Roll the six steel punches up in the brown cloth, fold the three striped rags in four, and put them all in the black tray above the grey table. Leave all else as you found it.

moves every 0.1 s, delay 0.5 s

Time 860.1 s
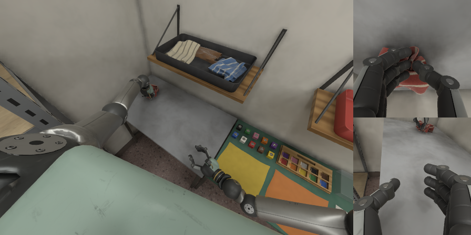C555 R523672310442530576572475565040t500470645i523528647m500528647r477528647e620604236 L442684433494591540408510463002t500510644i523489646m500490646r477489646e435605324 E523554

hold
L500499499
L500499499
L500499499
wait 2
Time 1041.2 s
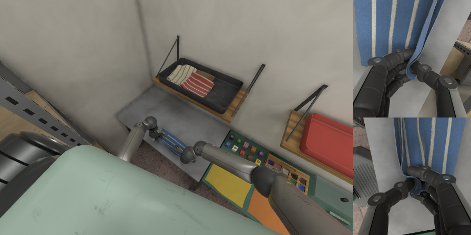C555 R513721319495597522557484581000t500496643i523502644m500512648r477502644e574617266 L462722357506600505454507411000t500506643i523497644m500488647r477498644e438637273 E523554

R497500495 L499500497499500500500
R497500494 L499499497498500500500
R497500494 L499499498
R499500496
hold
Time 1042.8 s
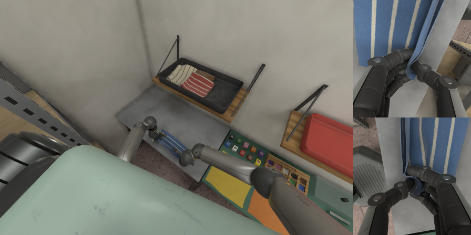C555 R510722315495597522557484581000t500495643i523504644m500513647r477504645e574618265 L461722355505600502454504411001t500507643i523495645m500488647r477495644e439637272 E523554

R498496494 L497496495
R498496494 L497496495499500500500
R499496494 L497496494499500500500
R498495494 L498494495499500500500
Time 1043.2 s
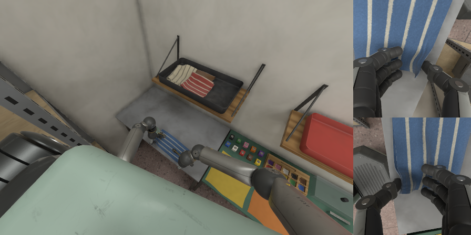C555 R509721314495597522557484581038t500472645i523526647m500527647r477526647e575618264 L460722354505600502454504411037t500528645i523474647m500473647r477474647e439637271 E523554

R499492494e503504493 L499491495499499500500
R500488493e505505490 L499488495499497500500
R500487492e505505491 L499486495500496500500
R500488494e504504493 L500486495500497500500
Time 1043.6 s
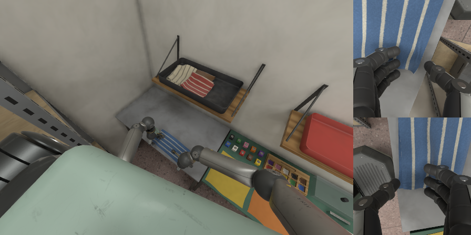C555 R508720312495597522557484580040t500471645i523528647m500528647r477528646e575619263 L458720352506600499454502411040t500530645i523472646m500472647r477472647e440638270 E523554

R500492496e502503495 L500491496
hold
hold
hold
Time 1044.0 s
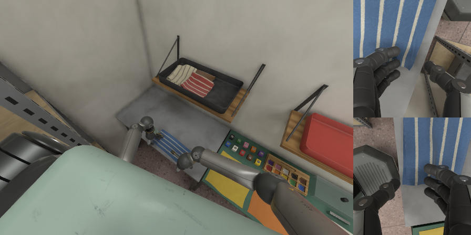C555 R508716309495597522557484581040t500471645i523528647m500528647r477528646e578621260 L457717350506600498457501410040t500530645i523472646m500472647r477472647e443638267 E523554

R506496497504500503500 L505497498500492501500t500502500i500498500m500498500r500498500
R511493495507500506500 L510494497501485501500t500505500i500495500m500494500r500494500
R514491494508500507500 L513492496501483501500t500509500i500491500m500491500r500491500
R513491493509500507500 L513492496501483500500t500509500i500492500m500491500r500491500
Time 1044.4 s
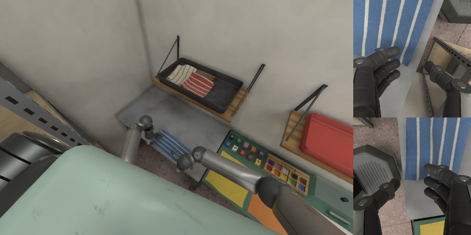C555 R508714308495597522557484581040t500471645i523528647m500528647r477528646e578621259 L457714349506600498458501409040t500530645i523472646m500472647r477472647e444638266 E523554

R512492494509500507500 L513494496501483500500i500494500m500494500r500494500
R512491495509500507500 L513495497501483501500
R512491494508499507500 L513496497500483501500
R512492494508499507500e524488490 L514497497500483500500
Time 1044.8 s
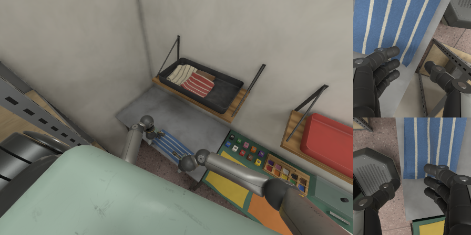C555 R510712307490595528558482579040t500471645i523528647m500528647r477528646e589620255 L460712349505600500472501404045t500532645i523469646m500469647r477469647e446639263 E523554

R512492495509500507500e521489490 L517499496500483500500
R512492494509500507500 L519500496500483501500
R513492495508500507500 L520501496500484501500
R513491495508500507500 L521502496500484500500
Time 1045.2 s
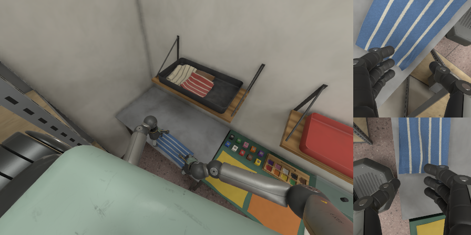C555 R515708305480589540560479577040t500471645i523528647m500528647r477528646e601615250 L465710348504600502498502400059t500539645i523463646m500462647r477462647e446639260 E523554

R513491495508499507500 L520504496500483500500
R513491496508499508500 L519505496500483501500
R514491496508499508500 L517505497500483501500
R514491496508499507500e513492486 L516506497499483500500
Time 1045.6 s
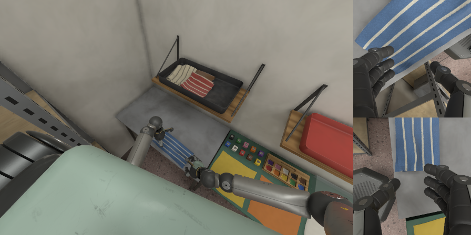C555 R520704303471581550562476575040t500471645i523528647m500528647r477528646e610611244 L473710347503600502524501403060t500539645i523462646m500462647r477462647e446639260 E523554

R514490496507499507500 L514508497499484500500
R514491497507499508500 L513509496499484500500
R513491496508499508500 L511509497499483500500
R512492496507499507500 L510508497500484501500
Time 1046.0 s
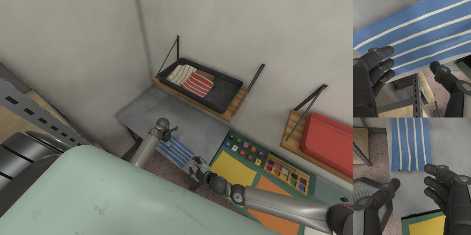C555 R526700302461571559564475572040t500471645i523528647m500528647r477528646e616608236 L482712345501600502548501412060t500539645i523462646m500462647r477462647e447639262 E523554

R507495498504499504500 L505505497500490501500
R502498499 L501501499
hold
hold
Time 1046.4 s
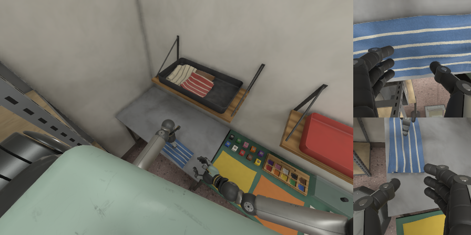C555 R532696301453559565566475571040t500471645i523528647m500528647r477528646e621606229 L488716344501600501569500428060t500540645i523462646m500462647r477462647e451639264 E523554

hold
hold
R498500499
R497500500 L498500499
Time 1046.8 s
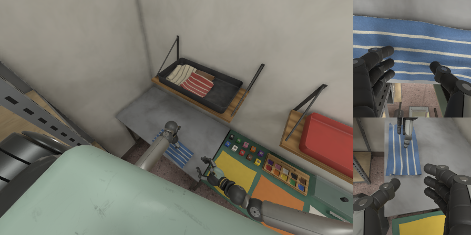C555 R535694300449553568567475570040t500471645i523528647m500528647r477528646e621605228 L490718344500600500578500437060t500540645i523462646m500462647r477462647e451638265 E523554

hold
hold
hold
L499504499
L499510499
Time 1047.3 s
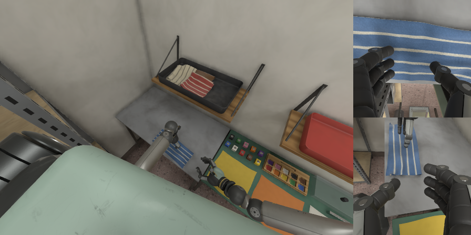C555 R534694300449553568567475570040t500471645i523528647m500528647r477528646e621605228 L490718344500600500577500437060t500540645i523462646m500462647r477462647e451638265 E523554

L499512499
L499511499
L499508499
L499505499e498500503
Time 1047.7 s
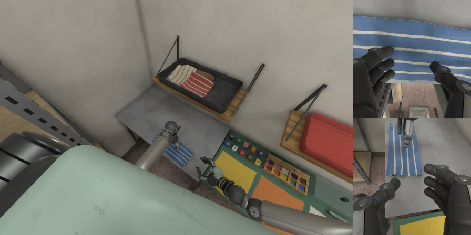C555 R534694300449553568567475570040t500471645i523528647m500528647r477528646e621605228 L490718344500600500577500437060t500540645i523462646m500462647r477462647e451638265 E523554

L499503499
L499503499
hold
hold
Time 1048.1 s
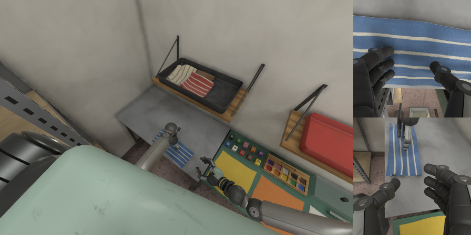C555 R534694300449553568567475570040t500471645i523528647m500528647r477528646e621605228 L490723344500600500577500437060t500540645i523462646m500462647r477462647e452638266 E523554

hold
L500500498t500498500i500502500m500502500r500502500
L501500497t500495500i500505500m500505500r500505500
L502500497t500491500i500509500m500509500r500509500
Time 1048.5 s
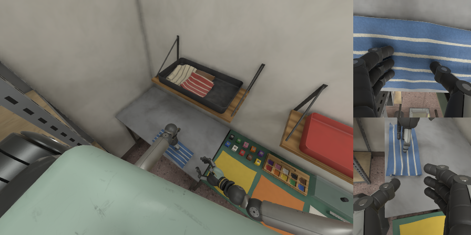C555 R534694300449553568567475570040t500471645i523528647m500528647r477528646e621605228 L490725344500600501577501437060t500540645i523462646m500462647r477462647e452638266 E523554

L502500497t500489500i500511500m500511500r500511500
L502501497500500500500t500488500i500512500m500512500r500512500
L502501497t500489500i500511500m500511500r500511500
L502500497t500495499i500502499m500503499r500503499
L502501497501500500500t500490498i500505499m500505499r500505499
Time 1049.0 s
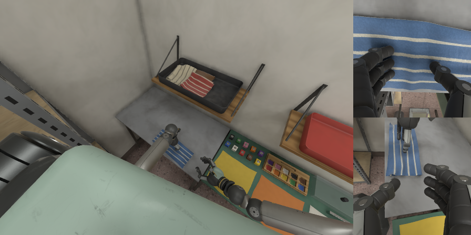C555 R534694300449553568567475570040t500471645i523528647m500528647r477528646e621605228 L490725343500600501577501437056t500537645i523464646m500464647r477464647e452638266 E523554

L502501497501500501500t500487496i500507498m500507498r500507498
L502500497
L502500498t500491497m500506499r500506499
L501499498i500504500m500504500r500504500
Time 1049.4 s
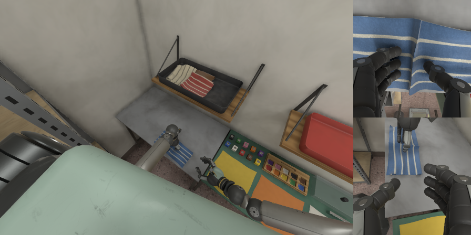C555 R534694300449553568567475570040t500471645i523528647m500528647r477528646e621605228 L491725342500600501577501437031t500526645i523477647m500477647r477477647e452638266 E523554

Lt500499500i500502500m500502500r500502500
L500499499t500502502i500501501m500500501r500500501
Lt500503503i500499501
Lt500504503
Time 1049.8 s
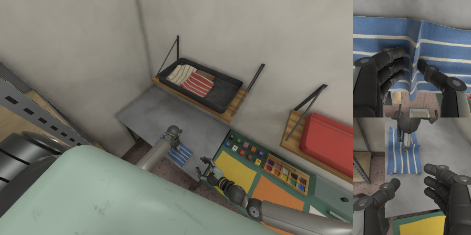C555 R534694300449553568567475570040t500471645i523528647m500528647r477528646e621605228 L493725341498600501577502437014t500515642i523483645m500483645r477483645e452638265 E523554

hold
hold
Lt500502501
hold
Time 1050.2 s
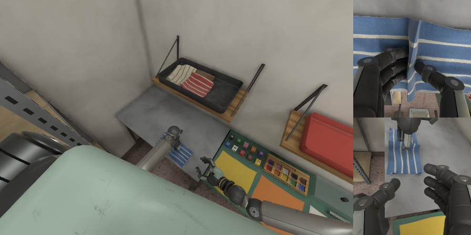C555 R534694300449553568567475570040t500471645i523528647m500528647r477528646e621605228 L493725341499600501577502437012t500514642i523485645m500484646r477484646e452638265 E523554

Lt500499500i500501500m500501500r500501500
Lt500496499i500503500m500503500r500503500
L500500499t500493497i500504499m500504499r500504499
L500500499501500501500i500504499m500504499r500504499
L500500499t500495498i500503499m500504499r500504499
hold
Li500502500
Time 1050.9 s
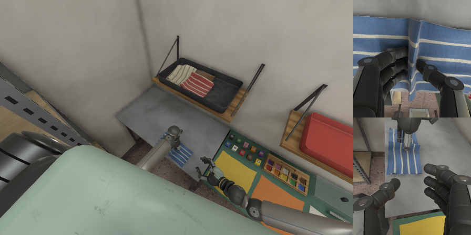C555 R534694300449553568567475570040t500471645i523528647m500528647r477528646e621605228 L493725341499600501577502437013t500515644i523485646m500485646r477485646e452638265 E523554

L500500499t500498500
Lt500497500
L500499498501500500500i500502500m500502500r500501500
L500500498501500501500m500503500
